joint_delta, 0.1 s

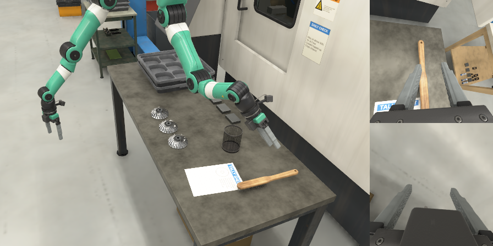R joints 15 35 14 0 -49 -15, 351 -295 577, 1 0 -100, 0 -100 0, 80. L joints 68 40 74 157 81 80, 130 768 898, -16 63 -76, 52 71 47, 40. Torso joints 230. Base. Camera 1083 992 1627, -68 -44 -58, -57 82 4

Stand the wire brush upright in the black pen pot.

R500501500500499500500 L500499498500498501500 T472 B500500500
